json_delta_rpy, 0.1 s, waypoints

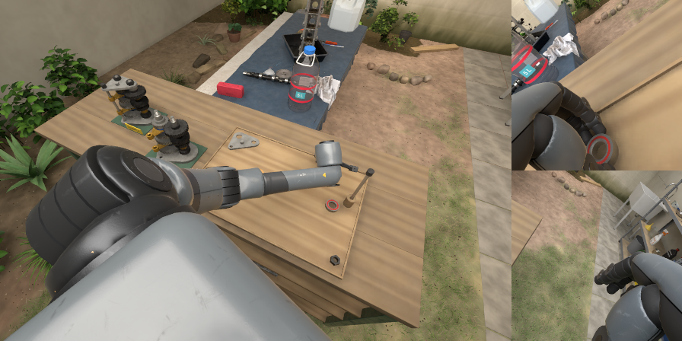R 486 -381 331, 0 0 -100, 100 0 0, 96, tips 17 -13 122, 29 106 123, 6 107 125, -18 107 121. L 665 211 24, -1 0 -100, -92 -40 1, 31, tips 16 -22 124, 26 -70 124, 6 -69 124, -13 -40 66. Base. Head 43 54. Camera 103 49 721, 43 40 -81, 68 -73 0

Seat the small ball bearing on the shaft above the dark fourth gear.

{"right": {"position": {"x": 0.8, "y": 0.3, "z": -0.2}, "thumb": {"thumb_x": 0.0, "thumb_y": 0.1, "thumb_z": 0.0}}, "left": {"position": {"x": -0.6, "y": 2.2, "z": 14.2}, "rotation": {"roll": 0.1, "pitch": -0.1, "yaw": -0.2}, "grip": 0.15, "thumb": {"thumb_x": 3.0, "thumb_y": -23.9, "thumb_z": -7.0}, "index": {"index_x": -1.0, "index_y": 12.5, "index_z": -3.0}, "middle": {"middle_x": 0.0, "middle_y": 11.9, "middle_z": -4.0}, "ring": {"ring_x": 0.0, "ring_y": 0.0, "ring_z": -4.1}}, "head": {"pan": -0.3, "tilt": 0.0}}
